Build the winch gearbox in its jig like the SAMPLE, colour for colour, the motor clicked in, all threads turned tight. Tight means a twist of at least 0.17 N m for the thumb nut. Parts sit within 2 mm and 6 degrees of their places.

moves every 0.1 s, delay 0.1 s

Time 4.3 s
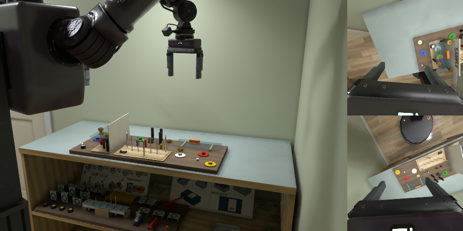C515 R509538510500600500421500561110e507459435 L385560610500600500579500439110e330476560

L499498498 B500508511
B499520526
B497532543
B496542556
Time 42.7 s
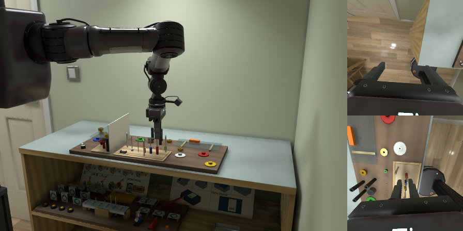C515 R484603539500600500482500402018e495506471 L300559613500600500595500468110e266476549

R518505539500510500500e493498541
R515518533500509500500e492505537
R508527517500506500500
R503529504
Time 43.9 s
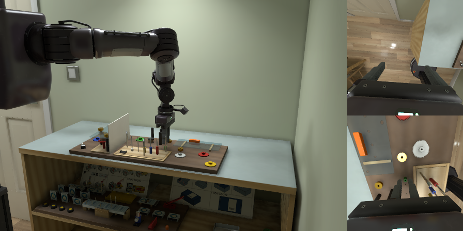C515 R491617555499600500468500405018e491510490 L300559613500600500595500468110e266476549

R500515499500499499500
R500513499
R500506500
hold
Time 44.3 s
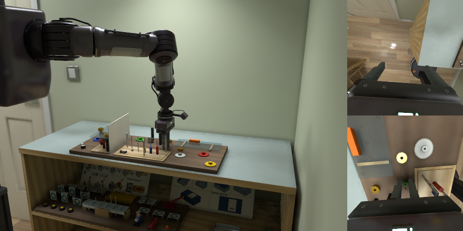C515 R491623555500600500468500405018e490512493 L300559613500600500595500468110e266475549

hold
R500499498500500500482
hold
hold
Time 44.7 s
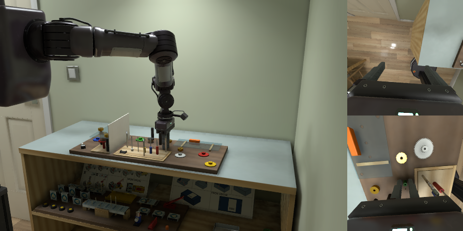C515 R491623555500600500468500405018e490512493 L300559613500600500595500468110e266475549

R499500499
hold
hold
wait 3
R500490499
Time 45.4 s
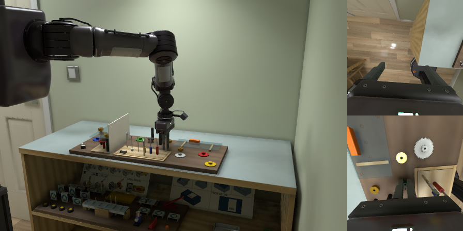C515 R491623555500600500468500405009e490512493 L300559613500600500595500468110e266475549

R499479499501500501500
R496465497
R490457494
R477459490
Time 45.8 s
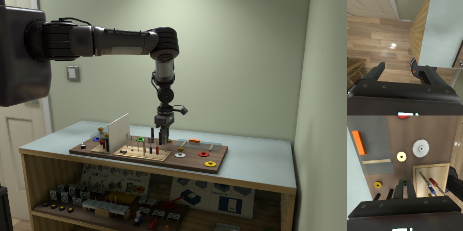C515 R490615554499600501468500405009e492508489 L301559613500600500595500468110e266475549

R464467486499501500500
R458481484e501492495
R457493484
R462500485
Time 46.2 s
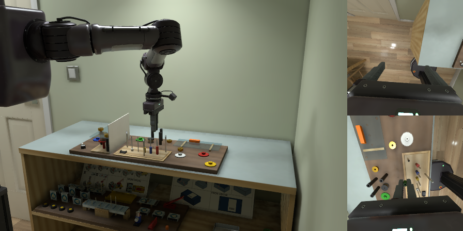C515 R477600549500600501468500405009e494503482 L300559613500600500595500468110e266475549

R469503487
R479505491
R488506495
R495504497
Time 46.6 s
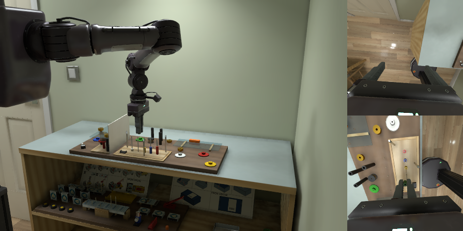C515 R463602544500600500468500405009e493504483 L300559613500600500595500468110e266475549

hold
hold
hold
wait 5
R501503499
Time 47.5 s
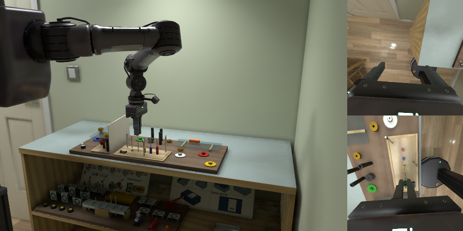C515 R462603543500600500468500405009e493505483 L300559613500600500595500468110e266475549

R501508499
R501513498
R501517498
R500522499
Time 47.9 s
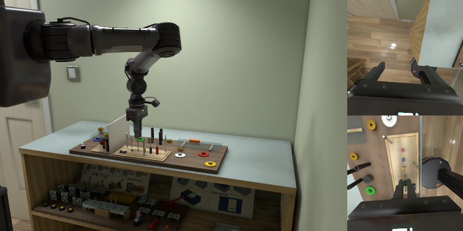C515 R462607543500600500468500405009e493506484 L300559613500600500595500468110e266475549

R500526499
R500525499e496508512
R500521499
R500513499
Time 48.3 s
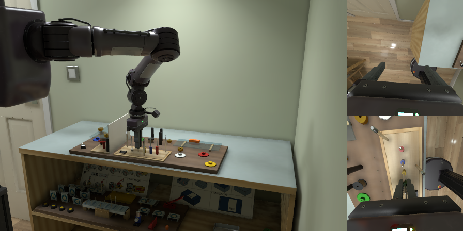C515 R462618543500600500468500405009e492510487 L300559613500600500595500468110e266475549

R500507499501500500510
R500502499500500500509
hold
hold
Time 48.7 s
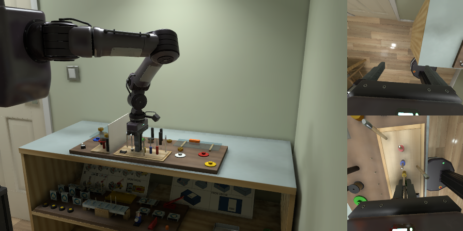C515 R462621543500600500468500405011e492511488 L300559613500600500595500468110e266475549

hold
hold
hold
hold
hold
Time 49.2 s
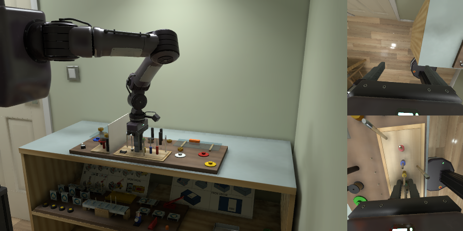C515 R462621544500600500468500405018e492511488 L300559613500600500595500468110e266475549

hold
hold
R500490499
R500478499
R500465499
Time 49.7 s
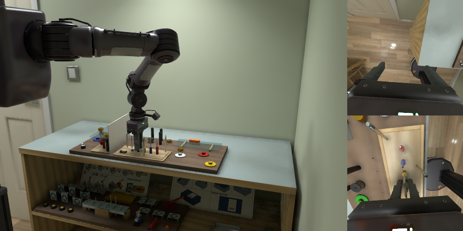C515 R462617544500600500468500405018e492509487 L300559613500600500595500468110e266475549

R498455499500498499514
R491450500500491499500e500479498
R482451503500483500500
R473461506500474500500e494479515
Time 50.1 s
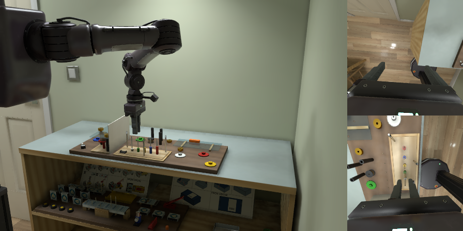C515 R460598544500600501477501403018e493504484 L300559613500600500595500468110e266475549

R466472507499467500500e490478525
R464481508499464500500e487480529
R464487508500464500500e485481529
R464492508500464500500e483482530
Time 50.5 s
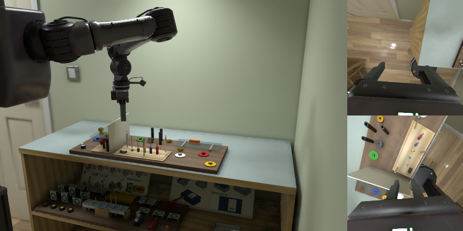C515 R443587548500600500533500406032e488492495 L300559613500600500595500468110e266475549

R465495507500464500500e480485531
R465498507500464500500
R465499508500465500500
R465501509500465501500
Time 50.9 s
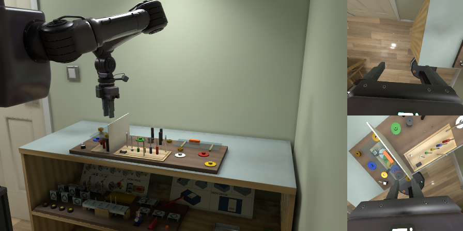C515 R429585551501600500574499432032e481488505 L300559613500600500595500468110e266475549

R465503508500464501500
R465506507500464500500e473496528
R465510507500465500500e470498528
R465516508500465500500e472509527
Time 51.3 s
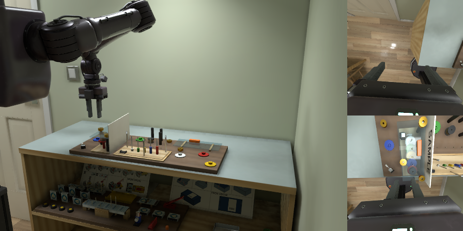C515 R411588556501600500599499487032e467486520 L300559613500600500595500468110e266475549

R467524507501466501500e470516526
R473535506501471501500
R480543504500479500500
R490543501500489500500
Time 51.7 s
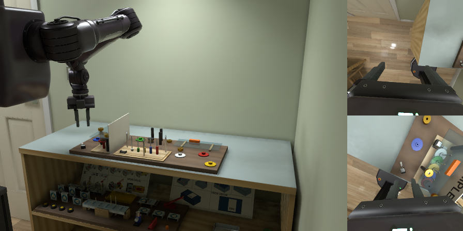C515 R400601559500600500596500528032e457491528 L300559613500600500595500468110e266475549

R498537500501496501500
R501527499
R502518498
R501508498
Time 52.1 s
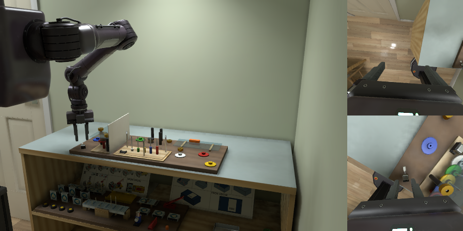C515 R398616560500600500594500534032e452503533 L300559613500600500595500468110e266475549

R500502498
hold
hold
hold
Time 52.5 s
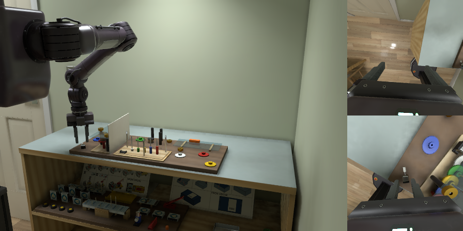C515 R398617559500600500594500534032e452503533 L300559613500600500595500468110e266475549

hold
R501499499
R502499499
hold
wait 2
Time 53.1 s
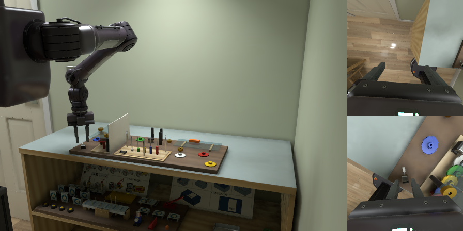C515 R398617559500600500594500534032e452503533 L300559613500600500595500468110e266475549

R500505499500498500500
R501511500500496500500
R501512499500497500500
R500510499
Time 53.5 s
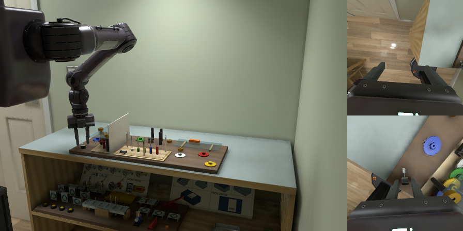C515 R398620560500600500593500537032e451504533 L300559613500600500595500468110e266475549

R500506499
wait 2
R501499498500500500468
hold
R501500499
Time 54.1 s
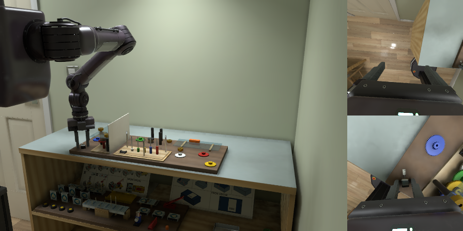C515 R398622560500600500593500538032e450506533 L300559613500600500595500468110e266475549

hold
hold
hold
hold
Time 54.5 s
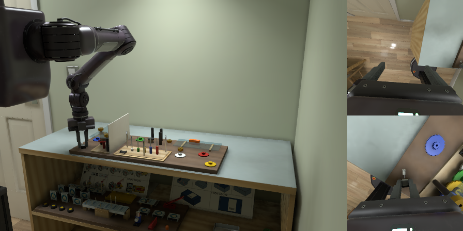C515 R398623560500600500593500538019e450506533 L300559613500600500595500468110e266475549

hold
R500490499
R500479499
R501466499
R501456497e507471494
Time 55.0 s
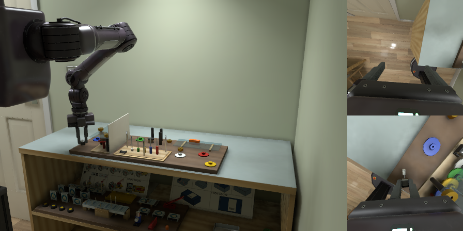C515 R398616560500600500593500538019e451504533 L300559613500600500595500468110e266475549

R505450497500502501500e512467489
R510449495499504502500
R521453491499508502500
R531459487499512502500
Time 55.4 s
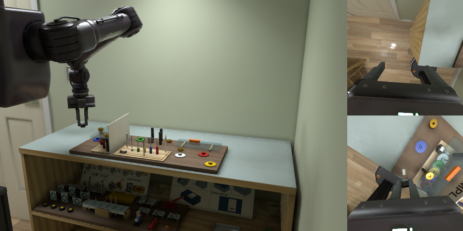C515 R401595559498600500594502533019e458490528 L300559613500600500595500468110e266475549

R540471483499516503500
R546483480499519502500
R548492479499520501500e533500461
R548499480499520500500e529502461
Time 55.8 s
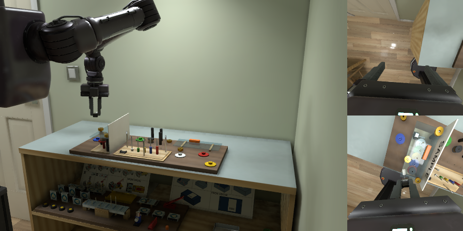C515 R422583550494600500600506504019e479485507 L301559613500600500595500468110e266475549

R547508481500520500500e526509462
R545517481500519500500
R539528483500516500500
R532538486500513499500
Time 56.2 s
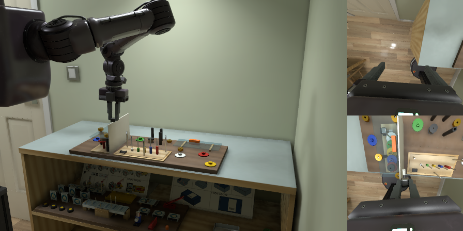C515 R440589544494600501598506479019e488488493 L300559613500600500595500468110e266475549

R521543491500508499500e507533494
R510544495500504500500e504537500
R504539498e500524506
R500530499e497515510
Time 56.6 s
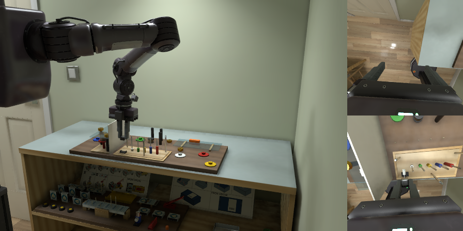C515 R448610541495600501595506468019e491503489 L300559613500600500595500468110e266475549

R499521499
R500514499
R500506499
hold
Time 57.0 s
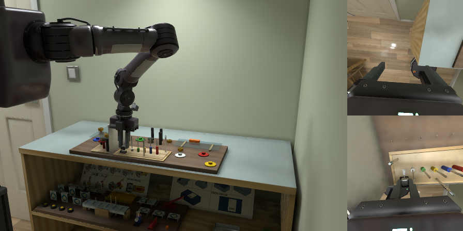C515 R447617541495600502595506468019e491506491 L300559613500600500595500468110e266476549

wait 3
R499500499
hold
hold
R500499499
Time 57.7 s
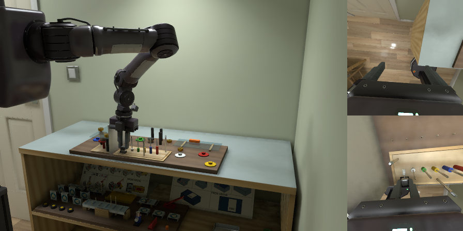C515 R447617541495600502595506468019e491507492 L300559613500600500595500468110e266476549

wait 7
R499502498500501499500
R498504498
R499505499
R500504499
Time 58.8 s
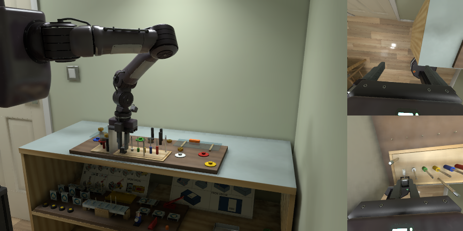C515 R447618541496600501594505467019e490508493 L300559613500600500595500468110e266476549

hold
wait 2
R500501499
R500503499500500501500
R500504499
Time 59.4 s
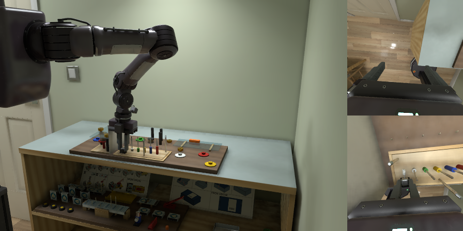C515 R446619541496600502594505467019e490508493 L300559613500600500595500468110e266476549

R500506499
hold
hold
R500501498
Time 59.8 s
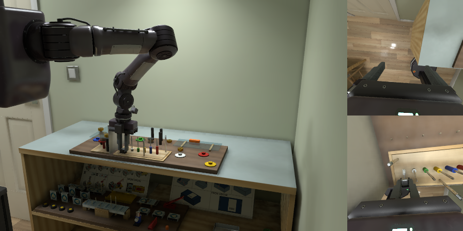C515 R447619541495600501594505468019e490508493 L300559613500600500595500468110e266475549

R500499498
R500498498
hold
hold
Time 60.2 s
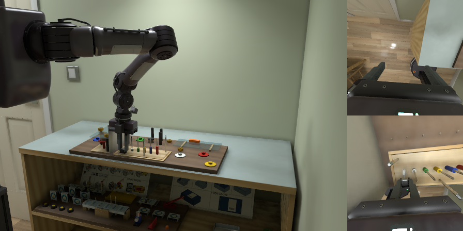C515 R447619541495600501594505468019e490508493 L300559614500600500595500468110e266476549

hold
R500500499
R500501499500500500510
R500501499500500500508
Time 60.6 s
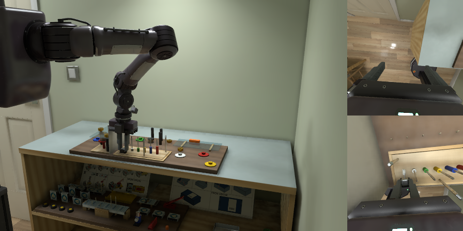C515 R447619541495600501595505468019e490508493 L300559613500600500595500468110e266476549

hold
hold
R500499499
hold
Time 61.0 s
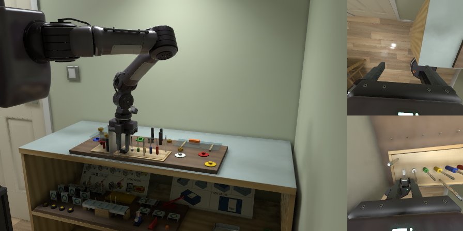C515 R447620541495600501594505468027e490508493 L300559613500600500595500468110e266476549

hold
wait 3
R501491499501500501500
R502480499501501501500
R508468498500504499500
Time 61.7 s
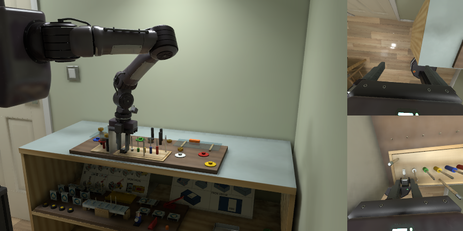C515 R447618541494600502594506468027e491508492 L300559613500600500595500468110e266476549

R516461497499508498500
R529464496499514499500e506485476
R541471496499520499500e507489471
R549481495499524499500e504496475
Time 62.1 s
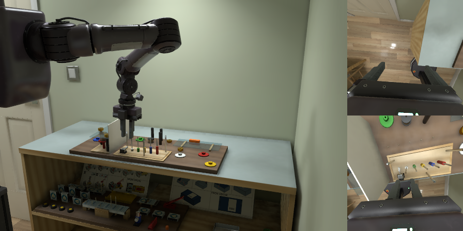C515 R454603540496600502590504456027e493502483 L300559613500600500595500468110e266475549

R553490495498525499500
R553497494498526499500
R553500495499526498500
R552505494499526499500
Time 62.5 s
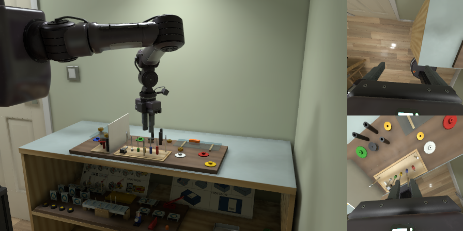C515 R476598538498600501567502425027e495501471 L301559613500600500595500468110e266475549

R550510494499525499500
R546519495500523499500
R540527497500520500500
R528532498500514500500e499506516
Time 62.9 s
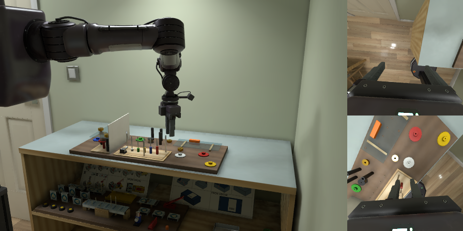C515 R499603537499600500534501406027e496504468 L300559613500600500595500468110e266475549

R515531498500508499500
R506524499
R501516499501501499500
R499507498
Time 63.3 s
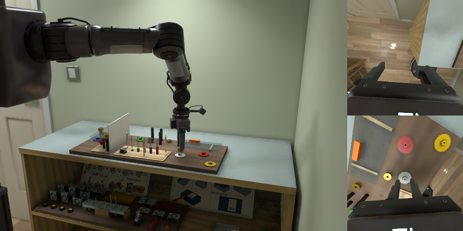C515 R507617536499600500520500402027e495507474 L301559613500600500595500468110e266475549

hold
R499499499
hold
hold
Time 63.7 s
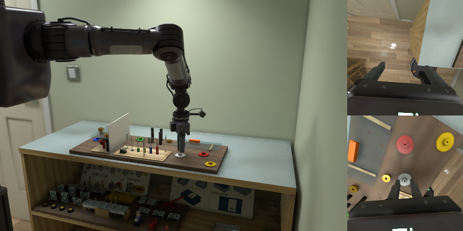C515 R507618536500600501519501402027e495508474 L301559613500600500595500468110e266475549

hold
R498504499499500500500
R498509500
R498511500
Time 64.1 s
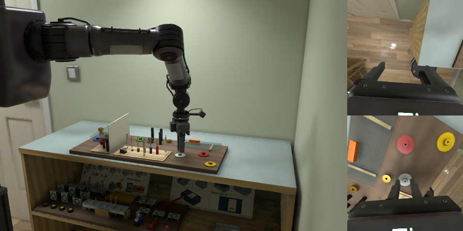C515 R507619536500600500519500402027e495508475 L301559613500600500595500468110e266475549

R499509499500499500500
R499505499
hold
hold
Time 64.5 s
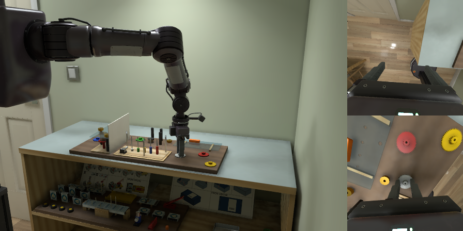C515 R507623536499600499520500402027e495510477 L301559613500600500595500468110e266475549

R500499499500500500473
hold
hold
hold
hold
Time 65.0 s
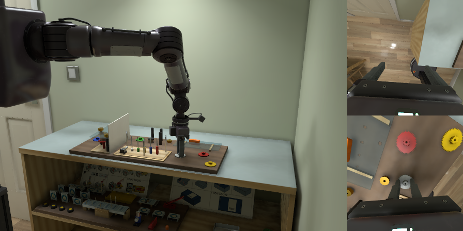C515 R507623536499600499520500402019e495510477 L301559613500600500595500468110e266475549

hold
hold
hold
R499491499
R499481499501500499500
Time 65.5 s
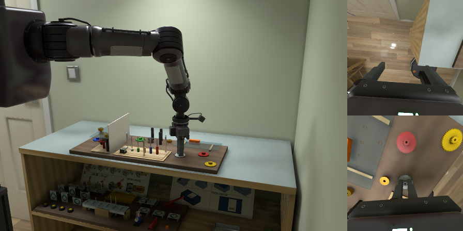C515 R507623536499600499520499402012e495510477 L301559613500600500595500468110e266475549

R498470499
R494461500500501500500
R485458502500502500500
R475461504500503500500e499488497
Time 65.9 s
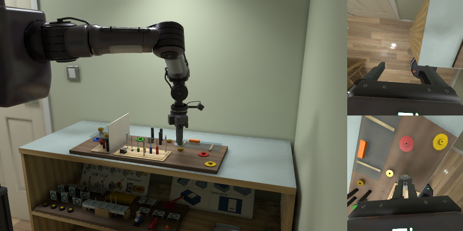C515 R505608537500600501519501402012e495506471 L301559613500600500595500468110e266475549

R465468506499503500500
R458477507499504500500
R454487508500505500500
R452494508500505501500
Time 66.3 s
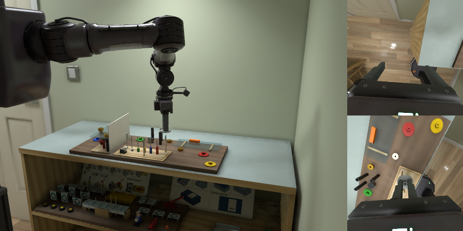C515 R486596540501600500512500401012e495502471 L300559613500600500595500468110e266475549

R451498508500504501500
R452500508500504501500e495496528
R455503507500504500500
R460506506500504500500
